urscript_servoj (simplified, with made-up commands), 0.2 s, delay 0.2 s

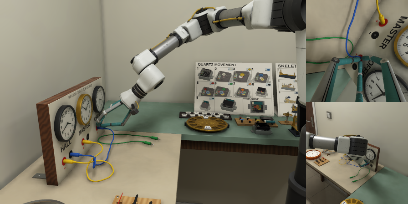R joints 91 65 -118 102 -147 40 -102, 637 -378 62, 70 -8 -71, 70 -8 71, 21, tips 0 7 196, 9 19 201, -11 20 203. Torso joints 455. Camera 405 567 433, 3 -96 -27, -100 -3 0
servoj([1.5801, 1.1379, -2.0571, 1.7809, -2.5687, 0.6955, -1.7736])
rq_move(224)
set_thumb([0.000, 0.007, 0.196])
set_index([0.009, 0.019, 0.201])
set_middle([-0.011, 0.020, 0.203])
set_torso([0.455])

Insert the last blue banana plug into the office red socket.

servoj([1.5556, 1.1590, -2.0484, 1.8243, -2.6155, 0.7163, -1.7391])
rq_move(252)
set_thumb([0.000, 0.015, 0.188])
set_index([-0.001, -0.002, 0.196])
set_middle([0.004, -0.007, 0.192])
